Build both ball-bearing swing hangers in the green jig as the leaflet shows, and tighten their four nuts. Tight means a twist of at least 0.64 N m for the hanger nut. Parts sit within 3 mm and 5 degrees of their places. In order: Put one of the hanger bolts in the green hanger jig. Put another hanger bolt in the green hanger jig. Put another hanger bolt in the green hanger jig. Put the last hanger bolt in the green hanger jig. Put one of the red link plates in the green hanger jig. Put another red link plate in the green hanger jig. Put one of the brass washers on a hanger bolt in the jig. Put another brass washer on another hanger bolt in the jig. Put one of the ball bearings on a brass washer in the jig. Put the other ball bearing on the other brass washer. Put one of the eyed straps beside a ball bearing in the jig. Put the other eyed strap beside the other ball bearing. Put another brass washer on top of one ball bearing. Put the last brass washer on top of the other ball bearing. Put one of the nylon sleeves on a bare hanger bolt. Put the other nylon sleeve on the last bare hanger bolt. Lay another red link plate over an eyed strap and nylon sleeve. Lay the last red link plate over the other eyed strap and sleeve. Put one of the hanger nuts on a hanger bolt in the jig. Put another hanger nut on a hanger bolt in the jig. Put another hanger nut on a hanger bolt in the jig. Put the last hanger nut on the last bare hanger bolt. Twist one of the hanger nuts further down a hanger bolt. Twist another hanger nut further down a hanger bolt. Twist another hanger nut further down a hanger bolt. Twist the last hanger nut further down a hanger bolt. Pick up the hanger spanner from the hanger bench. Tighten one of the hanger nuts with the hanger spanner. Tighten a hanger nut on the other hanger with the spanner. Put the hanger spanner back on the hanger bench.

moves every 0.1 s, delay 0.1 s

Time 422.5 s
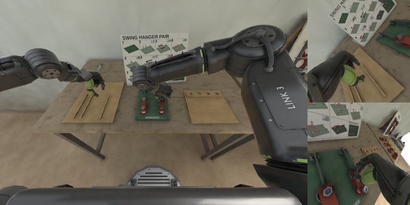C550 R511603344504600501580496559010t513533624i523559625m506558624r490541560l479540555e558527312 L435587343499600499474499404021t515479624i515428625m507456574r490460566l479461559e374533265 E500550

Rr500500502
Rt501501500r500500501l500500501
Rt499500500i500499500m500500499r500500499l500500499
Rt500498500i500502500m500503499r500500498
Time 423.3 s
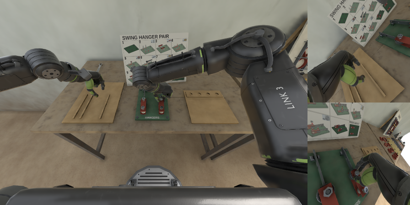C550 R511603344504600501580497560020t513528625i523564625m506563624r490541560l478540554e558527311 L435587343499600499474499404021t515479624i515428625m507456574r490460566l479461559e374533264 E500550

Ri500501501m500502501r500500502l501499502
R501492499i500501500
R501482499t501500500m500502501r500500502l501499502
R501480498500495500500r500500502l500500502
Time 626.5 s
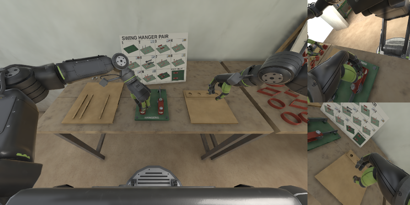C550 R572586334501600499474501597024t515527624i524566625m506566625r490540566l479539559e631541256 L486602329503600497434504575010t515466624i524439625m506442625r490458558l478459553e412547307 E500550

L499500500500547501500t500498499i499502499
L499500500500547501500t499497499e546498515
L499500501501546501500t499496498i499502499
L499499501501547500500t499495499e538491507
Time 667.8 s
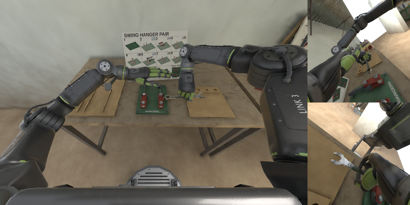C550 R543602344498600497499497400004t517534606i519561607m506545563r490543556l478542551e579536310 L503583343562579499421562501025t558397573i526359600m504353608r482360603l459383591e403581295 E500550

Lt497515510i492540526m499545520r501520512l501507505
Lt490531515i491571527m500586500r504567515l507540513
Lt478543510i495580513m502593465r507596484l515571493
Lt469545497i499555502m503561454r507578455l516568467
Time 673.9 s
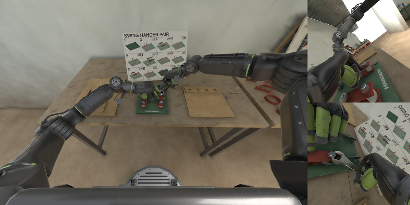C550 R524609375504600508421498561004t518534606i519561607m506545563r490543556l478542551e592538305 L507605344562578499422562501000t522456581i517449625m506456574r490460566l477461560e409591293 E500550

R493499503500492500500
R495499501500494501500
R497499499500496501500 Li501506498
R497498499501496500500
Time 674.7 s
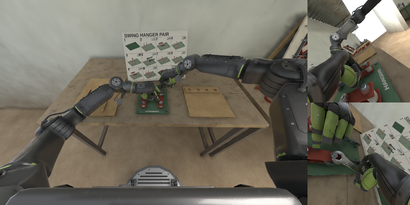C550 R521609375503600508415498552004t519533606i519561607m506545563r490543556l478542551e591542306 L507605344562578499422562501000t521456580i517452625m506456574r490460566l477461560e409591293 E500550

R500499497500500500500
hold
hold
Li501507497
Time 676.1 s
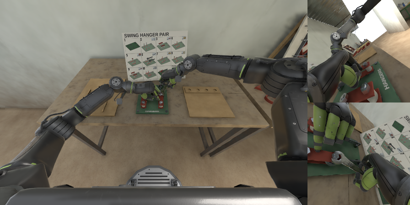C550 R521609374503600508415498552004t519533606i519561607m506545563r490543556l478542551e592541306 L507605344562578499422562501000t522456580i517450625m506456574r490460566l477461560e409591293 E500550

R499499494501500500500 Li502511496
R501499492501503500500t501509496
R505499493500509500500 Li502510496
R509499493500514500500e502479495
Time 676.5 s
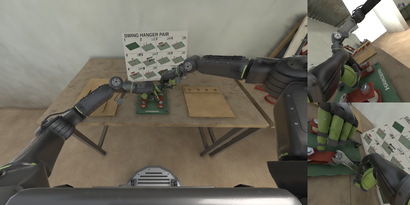C550 R522609372503600509418498557004t519533606i519561607m506545563r490543556l478542551e593538305 L507605344562578499422562501000t521456580i518452625m506456574r490460566l477461560e408591293 E500550

R510499492500515500500e502478494
R507498494500512500500e502488496
Re502497498 Li501512495
hold
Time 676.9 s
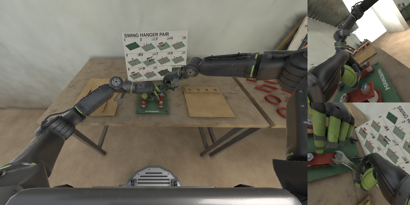C550 R525609370505600508428498570004t519534606i519561607m506545563r490543556l478542551e594533303 L508605344563578499422563501000t522456580i518451625m506456574r490460566l477461560e409591293 E500550

R501500498
hold
Li502512495
hold
R502499498500502500500t502514493i502485492m500500501r500500501 Li502513495
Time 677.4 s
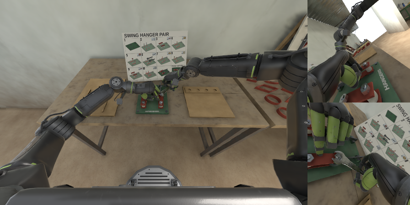C550 R525609370505600508428498570004t519534606i519561607m506545563r490543556l478542551e594533303 L508605344563578499422563501000t522456580i517451625m506456574r490460566l477461560e409591293 E500550

R503499496500506500500t503521487i504479486
R504500495500508500500t503522487e503499498
R505500494500509499500i504478486r500501499e505503498
R504499495500507500500m500500499
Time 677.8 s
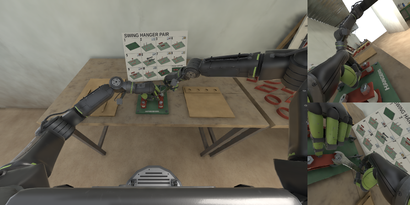C550 R526609368506600508435498576003t518535605i518561607m506545563r490542557l478542551e595532302 L508605344563578499422563501000t521456580i517452625m506456574r490460566l477461560e409591293 E500550

hold
R502500498 Li502513495
hold
hold
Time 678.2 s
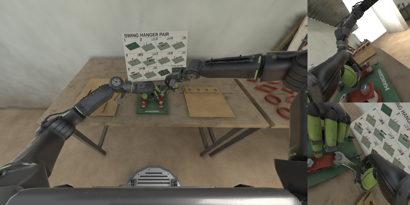C550 R526609368506600507438498579003t518535606i518561607m506545563r490543556l478542551e596532302 L508605345563578500422563501000t521456580i520452625m506456574r490460566l477461560e409591293 E500550

Li499511495
Li498511495
R502499497500504499500
R505500494500510499500 Li500511495
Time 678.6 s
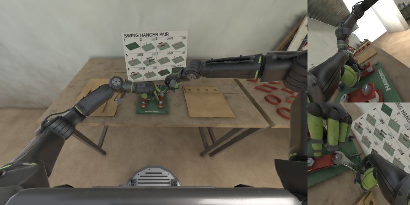C550 R527609367506600507439498579003t518535606i518561607m506545563r490543556l478542551e596532302 L508605344562578499422562501000t521456580i519454624m506456574r490460566l477461560e409591293 E500550

R505500493500510500500 Li501510496
hold
hold
Li499510496
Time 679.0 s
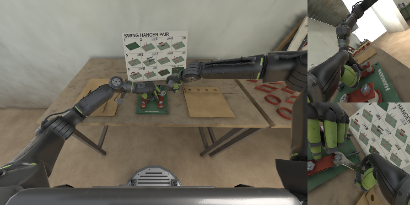C550 R528609366507600507447498585003t517535606i518561607m506545563r490543556l478542551e596532301 L508605345562578500422562501000t521456580i521453625m506456574r490460566l477461560e409591293 E500550

Li497510496
R502499497500503500500
R504500494500508500500
R504500493500508500500
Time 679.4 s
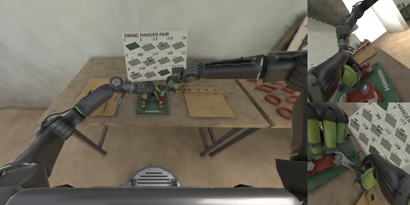C550 R528609365507600506452498588003t517535606i518561607m506545563r490543556l478542551e597532301 L508605344562578499422562501000t521456580i517452625m506456574r490460566l477461560e409591293 E500550

hold
hold
hold
hold
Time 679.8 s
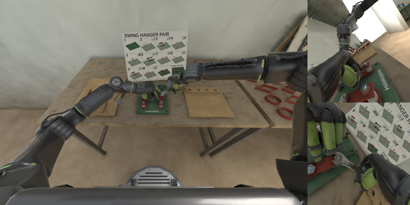C550 R529609364507600506455498589003t517536606i518561607m506545563r490543556l478542551e597532301 L508605344563578499422563501000t521456580i517452625m506456574r490460566l477461560e409591293 E500550

hold
R502500495500503500500 Li502511495
R503500494500506500500
hold
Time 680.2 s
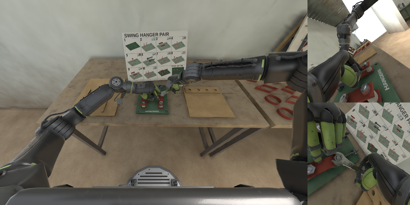C550 R529608364507600506459497591002t517536606i518562607m506545563r490543556l478542551e597532301 L508605344563578499422563501000t521456580i517451625m506456574r490460566l477461560e409591293 E500550

hold
R502500496 Li501510496
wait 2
Li501511496
Li501512495
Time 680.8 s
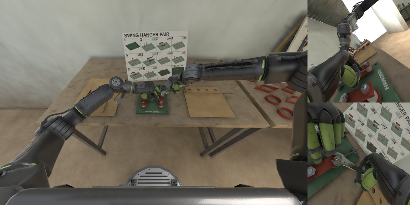C550 R529608364507600506459497591002t517536606i518562607m506545563r490543556l478542551e597532300 L508605344563578499422563501000t521456580i517450625m506456574r490460566l477461560e409591293 E500550

R501500498499498499500e498496500 Li502513495
R499501501499492499500 Li503514494
R498500503500489500500
R498500503
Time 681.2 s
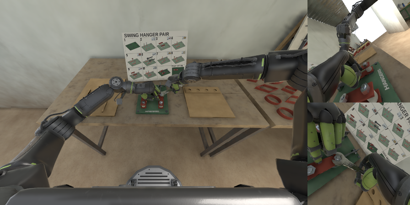C550 R529609365507600506451498587003t518535606i518561607m506545563r490543556l478542551e596531301 L508604344563578499422563501000t521456580i517452625m506456574r490460566l477461560e408591293 E500550

hold
hold
hold
hold
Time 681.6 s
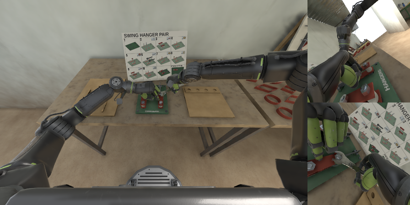C550 R528609365507600506450498586003t518535606i518561607m506545563r490543556l478542551e596531301 L508604344563578499422563501000t521456580i517452624m506456574r490460566l477461560e408591293 E500550

R502498498500503500500
R503498497500505500500 Li503513494
R501498500500502499500
R500498503500496500500 Li503514494
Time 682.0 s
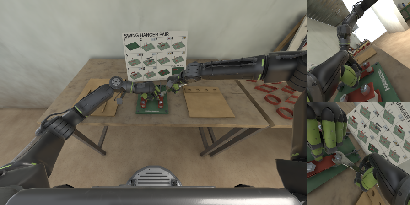C550 R529609365507600506453498588003t518535606i518561607m506545563r490543556l478542551e596531301 L508604344563578499422563501000t521456580i517452625m506456574r490460566l477461560e409591294 E500550

R499498505500494500500 Li503513495
R500498505500495500500
R501498502500500500500 Li503513494
R503498498500505500500
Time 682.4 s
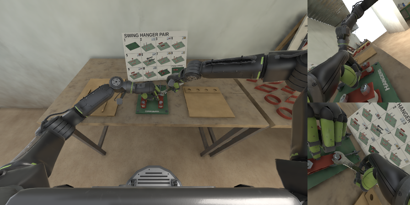C550 R529608366507600506449498586003t518535606i518561607m506545563r490543556l478542551e596531301 L508604344563578499422563501000t521456580i517453624m506456574r490460566l477461560e408591294 E500550

R504498496500507500500
R504498497500506500500e500496499 Li503513494
R502499501500500500500e499497500 Li503515494
R500499505500495500500e498499501
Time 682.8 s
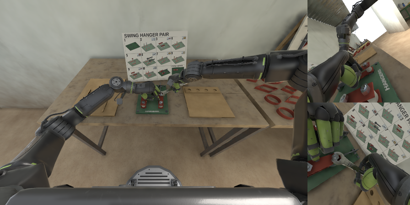C550 R530608366507600506453498588003t518535606i518561607m506545563r490543556l478542551e597531301 L508605344563578499422563501000t521456580i517452625m506456574r490460566l477461560e409591294 E500550

R499499506500494500500 Li503514494
R499499506501495500500 Li502512495
R501499501500499500500 Li502512495
R503499497500505500500
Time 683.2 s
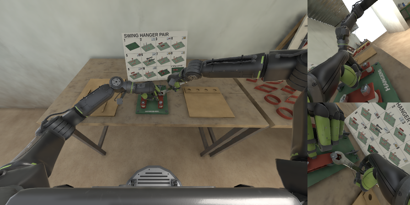C550 R530608367507600506448498586003t518535606i518561607m506545563r490543556l478542551e596531301 L508605345562578500422562501000t521456580i520454624m506456574r490460566l477461560e408591293 E500550

R504498496500507500500 Li500511495
R503498497500505500500
R501499502500500500500
R500500506500495500500 Li503512495
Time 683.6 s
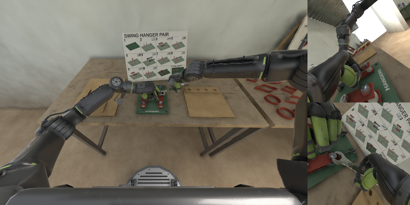C550 R531608367507600506452498588003t518535606i518561607m506545563r490543556l478542551e597531301 L508605345562578499422562501000t521456580i517454624m506456574r490460566l477461560e409591294 E500550

R502499507
R503499505
R503499502 Li502510496
hold
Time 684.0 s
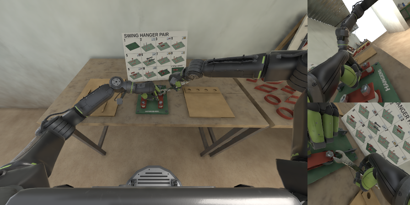C550 R532608369507600506449498586003t519535606i518561607m506545563r490543556l478542551e597531301 L508605344562578499422562501000t521456580i518454624m506456574r490460566l477461560e408591294 E500550

R500498500
Li501509496
Rt502519489i505479486
R502497502t501516492i504482489
R504495503500501500500t501513493i503484490 L500511498
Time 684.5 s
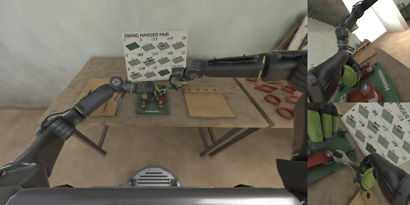C550 R532608369507600506449498586003t519535606i518561607m506545563r490543556l478542551e597531301 L508605344562578499422562501000t521456580i517454624m506456574r490460566l477461560e408591294 E500550

R505495497500504500500t501512494i503486491e502494497 L500504498
R506498490500508500500t501511495i503487492e503494496 L500495498
R506499487500509500500t501511495i500488493e504496496 L499487498i500506498
R505499488500508500500t501510495 L498480498i499501499
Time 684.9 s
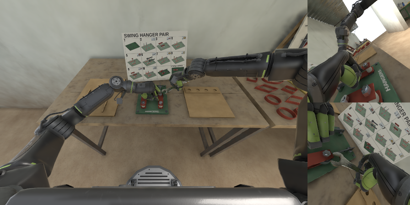C550 R535607367508600506456498590004t518534607i523560607m506545563r490543556l478542551e599529298 L508603344561579499421561501000t521457581i518458622m506456574r490460566l477461560e408589293 E500550

R503498492500505500500t502510495 L493479498i499496502
Ri500490495 L488483498i499496501
L484486499i499494502
L483489499i500497501
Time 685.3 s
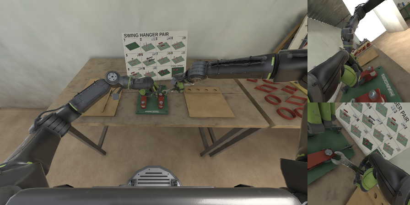C550 R536607365508600505462498592005t519533607i518560606m506545563r490543556l478542551e599529298 L504596343561579499421561501000t521456580i518455623m506456574r490460566l477461560e404586293 E500550

Ri502491495 L490494499i500500501
L497497499500499500500
L500499499i499500500
hold
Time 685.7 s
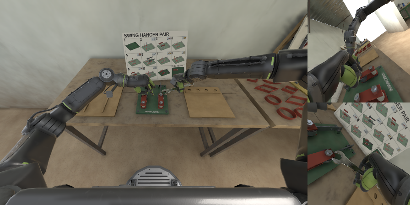C550 R536607365508600505462498592005t519533607i519560607m506545563r490543556l478542551e599529298 L500594344561579500421561500000t521456580i518454624m506456574r490460566l477461560e402586292 E500550

Li500498501
hold
hold
R499498498
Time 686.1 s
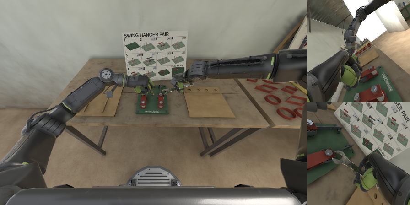C550 R536607365508600505462498592005t519533607i519560607m506545563r490543556l478542551e599529298 L500594344561579500421561500000t521456580i518453624m506456574r490460566l477461560e403586292 E500550

hold
hold
hold
R499501500500502498500
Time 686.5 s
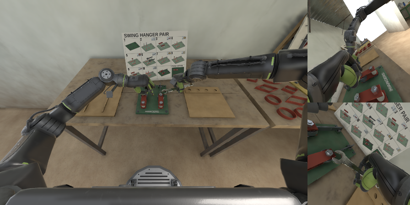C550 R535607365508600505462498592005t519533607i519560607m506545563r490543556l478542551e599529298 L500594344561579500421561500000t522456580i518452624m506456574r490460566l477461560e403586292 E500550

R498503501501504497500
R497503499502504497500
R497502498
R498502498i501491496
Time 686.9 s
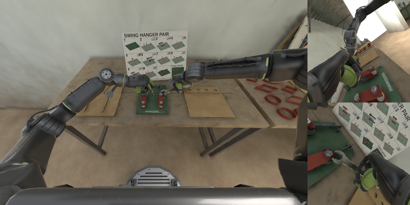C550 R535608365512599506466498594005t519533607i519560607m506545563r490543556l478542551e597529300 L500594344561579499421561500000t522456580i518452624m506456574r490460566l477461560e403586292 E500550

R500503499
hold
hold
hold
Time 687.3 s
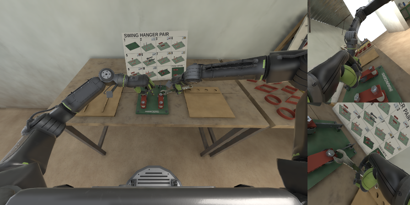C550 R535610365512599506466498594005t519533607i518560607m506545563r490543556l478542551e597530300 L500594344561579500421561500000t522456580i518452624m506456574r490460566l477461560e403586292 E500550

L513504499
L525511499
L523517500
R500499499 L515520500e511508503
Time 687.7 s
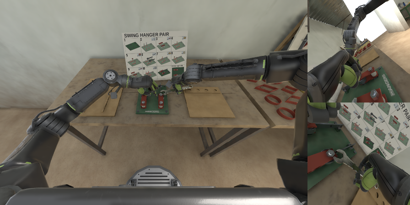C550 R535610365512599506466498594005t519533607i518560607m506545563r490543556l478542551e596530300 L508598344561579499421561500000t522456580i518452624m506456574r490460566l477461560e408588294 E500550

L506518499500500500500e506506500
L501515498
R499497498500499498500 L500513499
R500497498501497497500 L500512499
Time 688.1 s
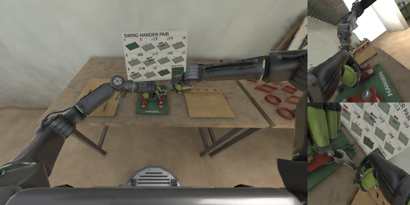C550 R534610365513599506465499594005t519533607i518560607m506545563r490543556l478542551e596530300 L510605344562579499421562500000t522456580i518451625m506456574r490460566l477461560e409591294 E500550

R499497499501497497500 L500512499
R498498499501498498500 Li500502499
R498499500
R497499501500499500500 Li500503499
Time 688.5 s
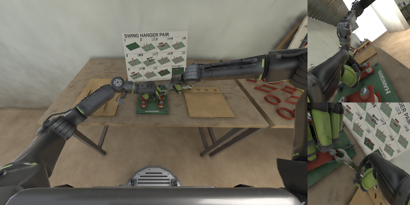C550 R534609365516598508463498593005t519533607i518560607m506545563r490543556l478542551e596529301 L509605344562578499422562500000t522456580i517449625m506456574r490460566l477461560e410592294 E500550

R495499503500496500500 Li500504499
R494498505500492500500 Li500505499
R493499505500490500500e502508501 Li500504499
R493499505500490501500e503510501 Li501505498
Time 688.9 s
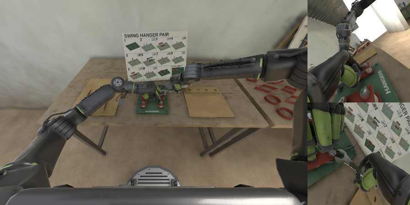C550 R533609367516598509456499590005t518533607i518560607m506545563r490543556l478542551e595531302 L509605344562578499422562500000t522456580i517450625m506456574r490460566l477461560e410592294 E500550

R494499505499490501500 L501511499i501506498
R494498504500491500500
R495499502500494500500 Li500504499
R496499500500495500500
